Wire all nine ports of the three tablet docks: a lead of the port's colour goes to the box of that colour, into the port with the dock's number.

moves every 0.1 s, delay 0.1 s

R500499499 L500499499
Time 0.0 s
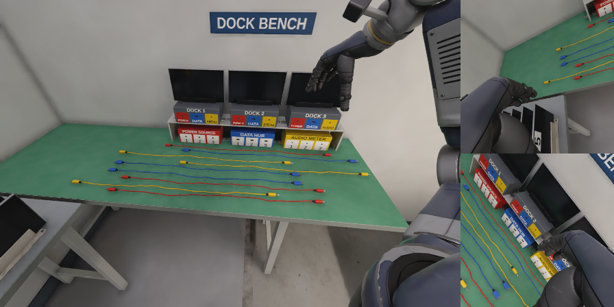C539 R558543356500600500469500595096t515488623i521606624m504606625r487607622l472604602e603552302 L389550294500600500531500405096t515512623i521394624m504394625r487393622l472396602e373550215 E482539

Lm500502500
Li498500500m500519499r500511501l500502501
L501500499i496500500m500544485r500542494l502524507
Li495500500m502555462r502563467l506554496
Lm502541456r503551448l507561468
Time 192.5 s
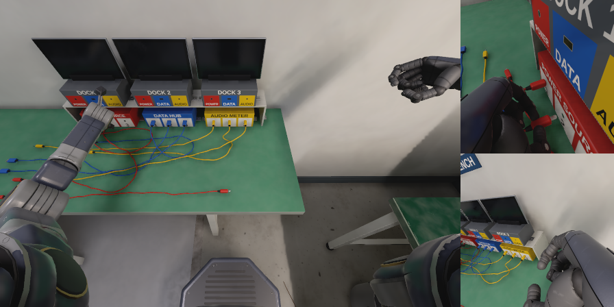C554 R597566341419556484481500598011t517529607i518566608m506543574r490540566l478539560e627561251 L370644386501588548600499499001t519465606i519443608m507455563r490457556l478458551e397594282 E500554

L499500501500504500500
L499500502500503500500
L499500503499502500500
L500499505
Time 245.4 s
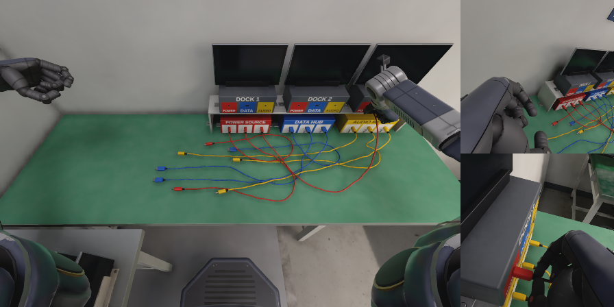C554 R630616378500590544600504491000t516538605i519552607m507545563r490543556l478542551e617564281 L405566342581556484481500402012t518472607i517434608m506457574r490460566l479461559e383584268 E500554

R497493486t502493502i499510501m500499506r500498506l501497507
R499486479499497500500t500492502i498510501e510492483
R501481475500493500500t500495501i499506501m499500502r500500502l500500504e513490476
R502486474500488500500i500501500m499500504r500500502l500500502e515493466
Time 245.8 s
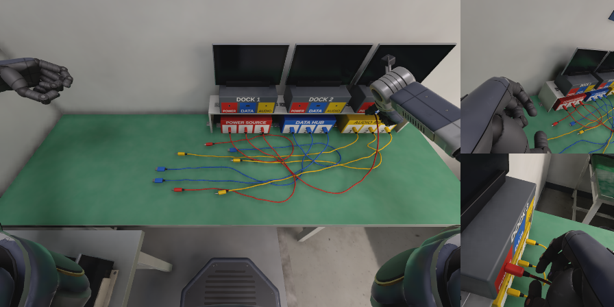C554 R629613372499590544600504494006t518532607i518562608m507544570r490541562l479539558e620563274 L405566341581556484481500402012t518472607i517434608m506457574r490460566l479461559e383584266 E500554

R502492476501484500500r500500502e514497462
R499495477501482500500m500500502r500500502e511500463
R494496477500482501500r500500502e509500462
R485499478500482501500e506502467
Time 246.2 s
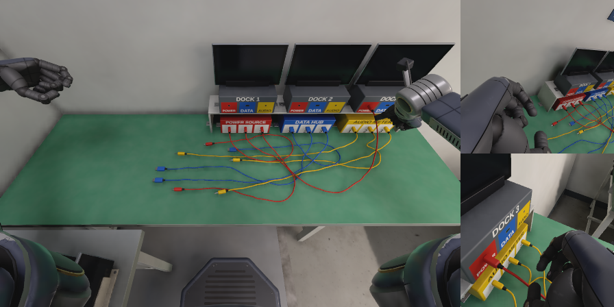C554 R629609362490590543599503515008t518530607i518563608m506543574r490541564l479539559e626561259 L405566341581556484481500402012t518472607i517434608m506457574r490460566l479461559e383584267 E500554

R475501480501481500500e504502471
R465504483501481500500e502503478
R458506484501482500500e500506485
R453508485500482501500e500508488
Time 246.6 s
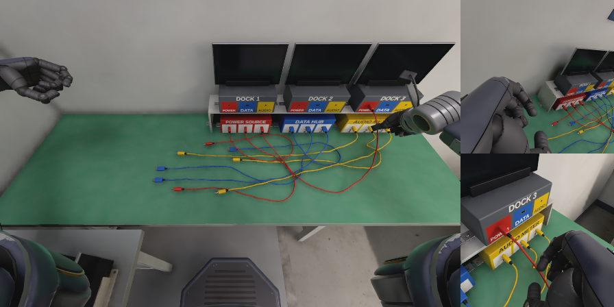C554 R618609353478589540590503542008t518530607i518563608m506543574r490541566l479539560e628561246 L405566341581556484481500402012t518472607i517434608m506457574r490460566l479461559e383584267 E500554

R452508485500481501500e500506490
R453508485501481500500e499505494
R453508485501482500500e499505497
R453508485501482501500e499505499
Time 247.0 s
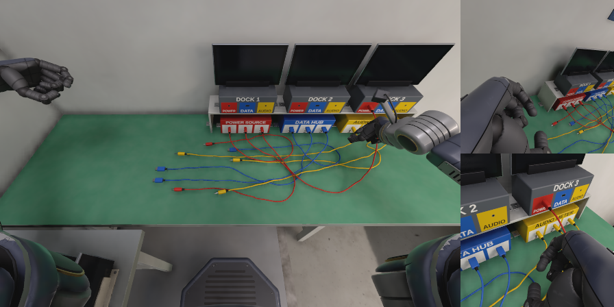C554 R597613347468589533575503566008t518530607i518563608m506543574r490541566l479539560e628564241 L405567341581556484481500402012t518472607i517434608m506457574r490460566l479461559e383584267 E500554

R452507485500481501500e500504501
R452507485500481500500e500504505
R452508485501482500500e499505509
R453508485501482500500e499505511
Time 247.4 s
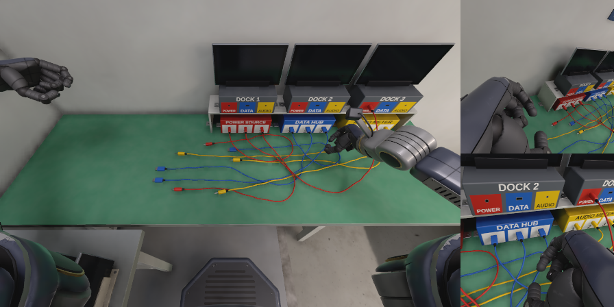C554 R578616341461589524557503582008t518530607i518563608m506543574r490541566l479539560e628566241 L405566341581556484481500402012t518472607i517434608m506457574r490460566l479461559e383584267 E500554

R453507485501482500500e499505514
R452508486500482501500
R452508486500481501500
R452508485501481500500e495506526
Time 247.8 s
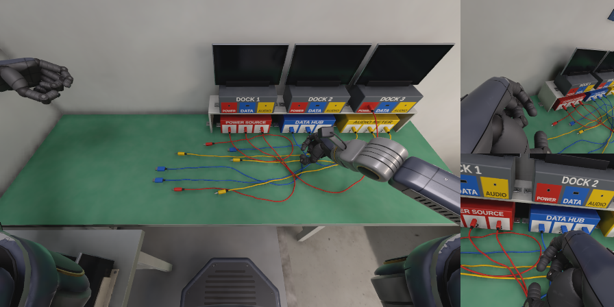C554 R554620334455588512529502596008t518530607i518563608m506543574r490541566l479539560e627569248 L405566341581556484481500402012t518472607i517434608m506457574r490460566l479461559e383584267 E500554

R452508485501482500500
R452510486501483500500
R452514486500484500500
R454519486500486500500e483523532
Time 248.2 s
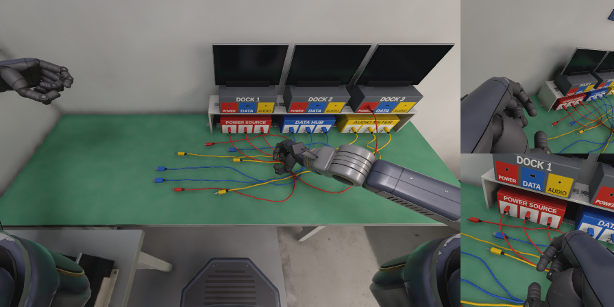C554 R533624327453588500501501600008t518530607i518563608m506543574r490541566l479539560e624574260 L405567341581556484481500402012t518472607i517434608m506457574r490460566l479461559e383584267 E500554

R456523486500489501500e480526529
R459523487501491501500e478528524
R463523488501492500500
R472518491500494500500
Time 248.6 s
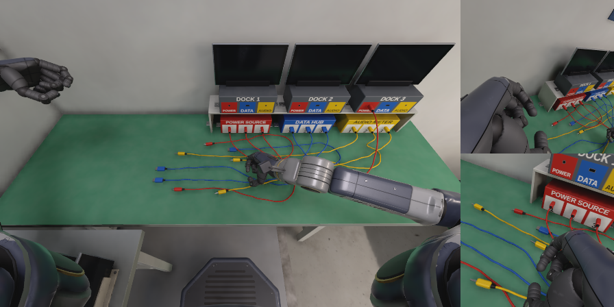C554 R513633321454588492483500599008t518530607i518563608m506543574r490541566l479539560e616585272 L405566341581556484481500402012t518472607i517434608m506457574r490460566l479461559e383584267 E500554

R482512494500497500500
R492506496
R498502498
hold
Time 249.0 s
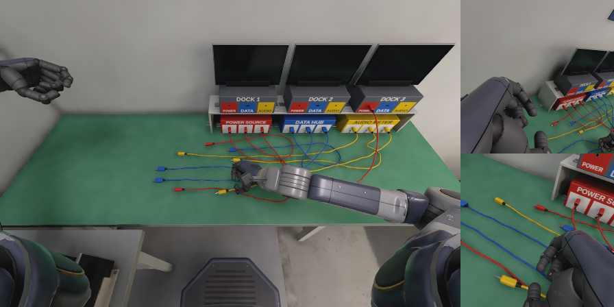C554 R504640318455588489477500597008t518530607i518563608m506543574r490541566l479539560e609592276 L405567341582556484481500402012t518472607i517434608m506457574r490460566l479461559e383584267 E500554

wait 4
R501499499
hold
hold
R494506498
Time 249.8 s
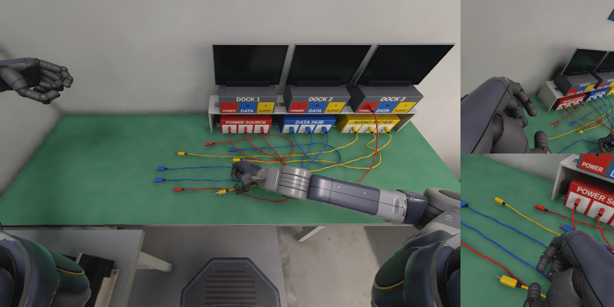C554 R504640319455588489478500597008t518530607i518563608m506543574r490541566l479539560e609592276 L405566341582556484481500402012t518472607i517434608m506457574r490460566l479461559e383584267 E500554

R487514496
R483519495
R483520495501499501500
R488518496
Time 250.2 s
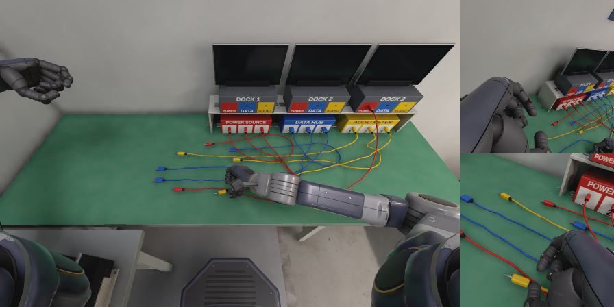C554 R499645318455588489477500597008t518530607i518563608m506543574r490541566l479539560e605598277 L405566341581556484481500402012t518472607i517434608m506457574r490460566l479461559e383584267 E500554

R493513497500500500500e492508500
R498506498e496502502
R500501499e499500501
hold
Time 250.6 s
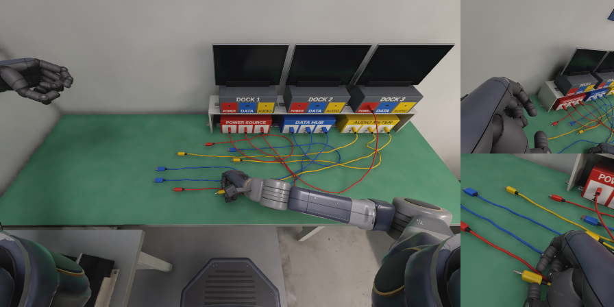C554 R495651317454588489477500597008t518530607i518563608m506543574r490541566l479539560e601603276 L405567341582556484481500402012t518472607i517434608m506457574r490460566l479461559e383584267 E500554

hold
Rt499504500i500496500
Rt500505500i501495500
Ri501495500
Ri500495500
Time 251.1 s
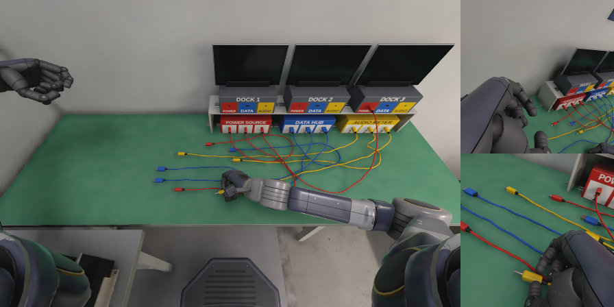C554 R495651317454588489477500597002t517534607i519559608m506543574r490541566l479539560e601603276 L405567341582556484481500402012t518472607i517434608m506457574r490460566l479461559e383584267 E500554

Rt500498499i500499499
Rt500499498i500498498m500500499r500500499l500500499
R501500498t500500498m500500497r500500497l501500498
R502500496t500502499i500497499l501500497
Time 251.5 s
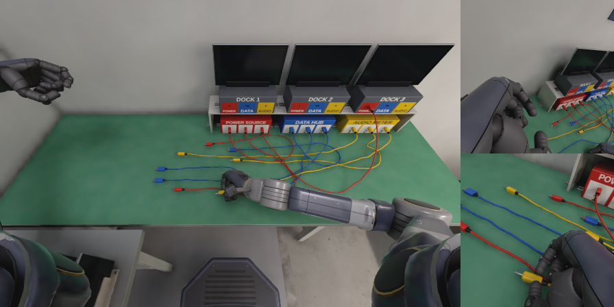C554 R495651317454588489477500597002t518533606i519557607m506543573r490541565l478539559e601603276 L405567341582556484481500402012t518472607i517434608m506457574r490460566l479461559e383584267 E500554

R502499494m500500497r500500497
R502499493m500500497l500501498
R502500493r500501498
R502500495l500501499
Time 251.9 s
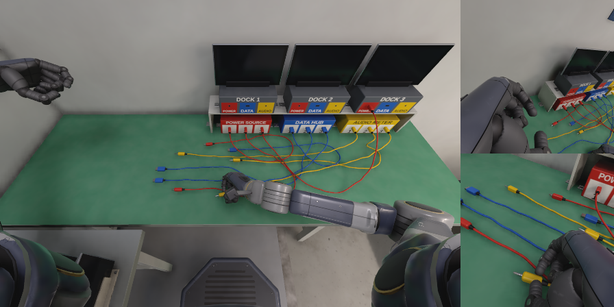C554 R495651314454588489477500597001t518534606i518557608m506543569r490541562l479539556e602603275 L405567341582556484481500402012t518472607i517434608m506457574r490460566l479461559e383584267 E500554

hold
hold
hold
Ri500499500
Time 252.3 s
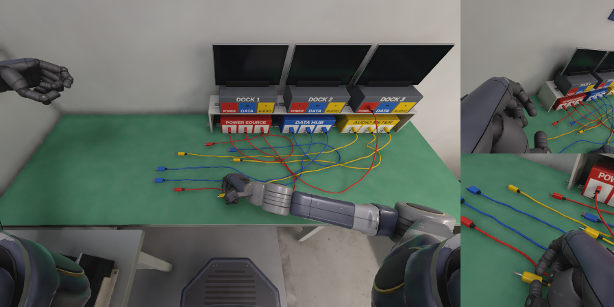C554 R496651314454588489477500597001t518534606i518557608m506543569r490541561l479540555e602604274 L405567341582556484481500402012t518472607i517434608m506457574r490460566l479461559e383584267 E500554

Rt499500500i500499500
Rt500498500i500502500
Rt500497501i500503500
Rt500497500
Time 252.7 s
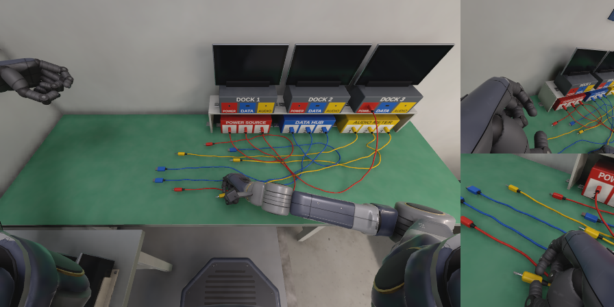C554 R496651314454588489477500597003t517533606i518558608m506543569r490541561l479540555e602603274 L405567341582556484481500402012t518472607i517434608m506457574r490460566l479461559e383584267 E500554

Rt501500500i499503500m500500501r500500501l500500501
Rt500501500m500500503r500500502l500500502
R501501499i500501500m500500504r500499503l500499503
R501502499m500500502r500499503
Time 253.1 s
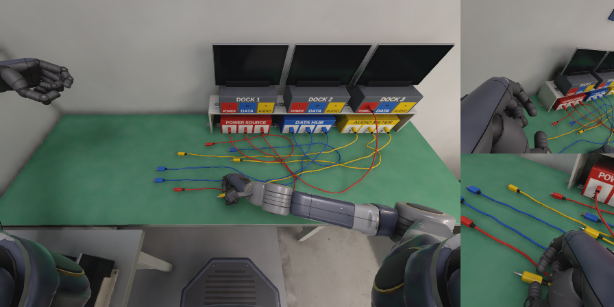C554 R496651314454588489477500597005t518532606i518561608m506543570r490541562l479540556e602603274 L405567341582556484481500402012t518472607i517434608m506457574r490460566l479461559e383584267 E500554

R501502499m500500502r500499503
Rm500500502l500500501
hold
hold
Rt500505500i500495500
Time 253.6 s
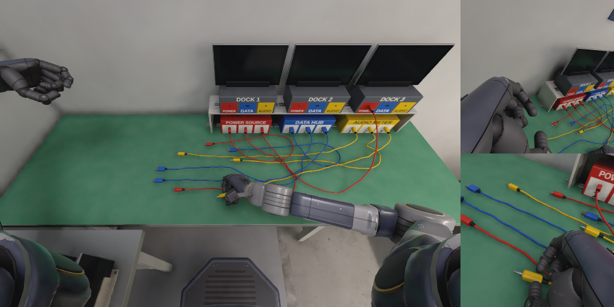C554 R496652314454588489477500597005t518532606i518562608m506543574r490540566l478539559e602604274 L405567341582556484481500402012t518472607i517434608m506457574r490460566l479461559e383584267 E500554

hold
Ri500494500
Rt500500499i500497498
R501501498t501505496i502492495m500500498r500500498l501500499
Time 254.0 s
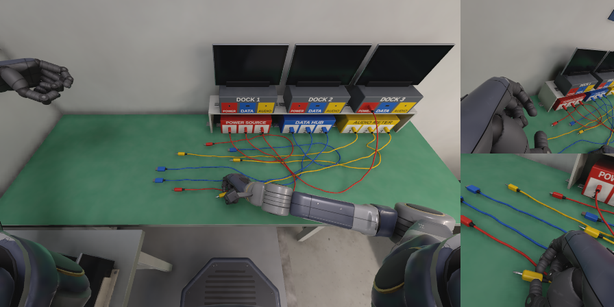C554 R496652314454588489477500597001t517536607i518560609m506543574r490540566l478539559e602604274 L405567341582556484481500402012t518472607i517434608m506457574r490460566l479461559e383584267 E500554

Rt501510494i502488493m500500497r500500497l501500497
Rt501511494i502487493m500500497
Rm500500497r500500497l501500497
Rm500500497r500500497
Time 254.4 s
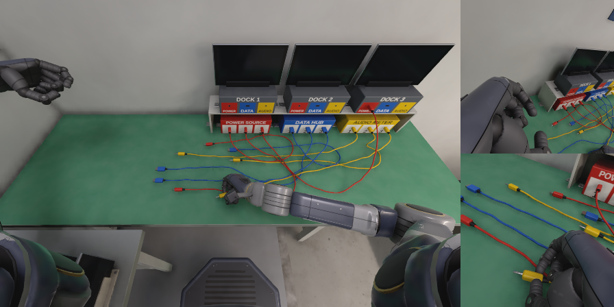C554 R496652314454588489477500597000t518536606i518558608m506543571r491540563l479539556e602604273 L405567341582556484481500402012t518472607i517434608m506457574r490460566l479461559e383584267 E500554

Rt502512494m500500497l500500498
Rm500500497r499500497l500500498
R501494499
R502484499m500500497r500501497l500501498
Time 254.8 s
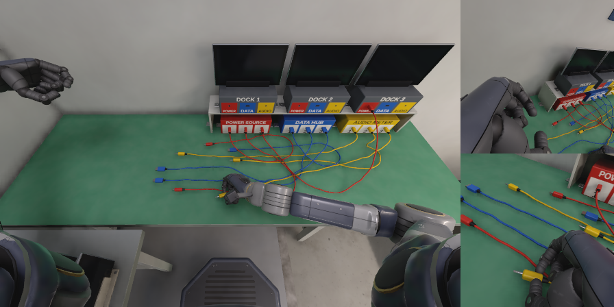C554 R496652314454588489477500597000t518536606i518558608m506543567r490540560l479539554e602604273 L405567341582556484481500402012t518472607i517434608m506457574r490460566l479461559e383584267 E500554

R510474501500502500500
R522470505500506500500e517483498
R535471508500508501500t501512493m500501498r499501499l500501499e523478489
R543474510500510501500e528475480
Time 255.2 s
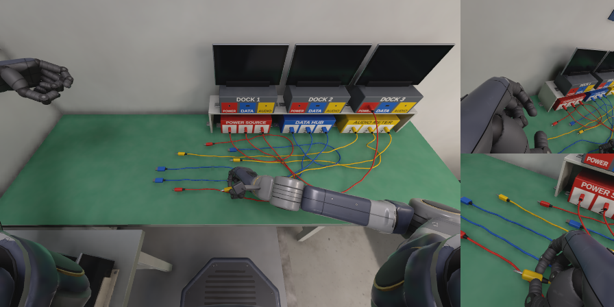C554 R502641315454588492483500598000t518536606i518558608m506543564r491541557l479540552e606599274 L405567341582556484481500402012t518472607i517434608m506457574r490460566l479461559e383584267 E500554

R547476511500511500500e528474476
R548477512500511500500m500501499r500501499l500501499e526472474
R548477512500511500500e523471472
R547477512500511500500e520470472
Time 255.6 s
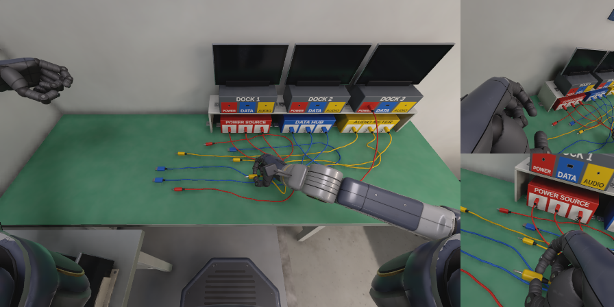C554 R520631320453588499497500600001t518536606i518558608m506544563r490542557l478541551e618588263 L405566341582556484481500402012t518472607i517434608m506457574r490460566l479461559e383584267 E500554

R548479511500511500500e517469471
R549481511500512500500e514471470
R550483512500513500500e510475470
R550486513501513500500e506479472
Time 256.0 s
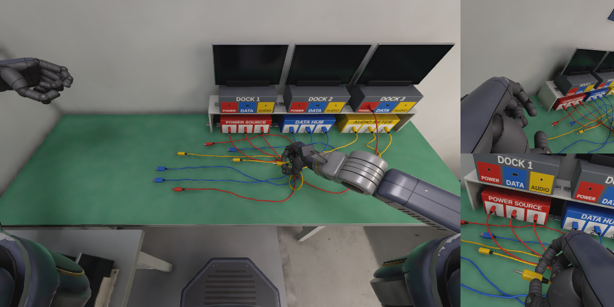C554 R544621327453588508517500599001t518536606i518558608m506545562r490542556l478542551e626574250 L405566341582556484481500402012t518472607i517434608m506457574r490460566l479461559e383584267 E500554

R551490513500514499500e504483476
R551493512500514499500e502487478
R552494512500515500500e500490481
R552495512500515500500e500492484
